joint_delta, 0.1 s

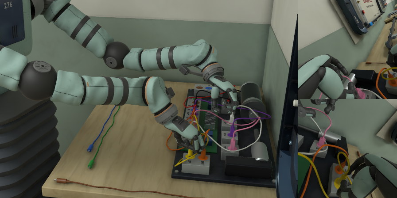R joints 72 -1 -68 40 47 -65 106, 603 96 901, 7 25 -97, 97 -26 0, 8, tips 15 25 90, 15 53 91, 5 37 62. L joints 46 18 5 59 73 -70 -7, 661 198 978, 16 -39 -91, -88 37 -31, 11, tips 14 -22 90, 14 -56 92, 6 -36 62. Torso joints 331. Base. Camera 896 -853 1484, -37 84 -40, 91 41 1

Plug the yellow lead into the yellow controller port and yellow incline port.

R505499506506505488502500t500500500i500500500m500500500 L500500500499501500500501t500501500i500499500m500500499 B500500500
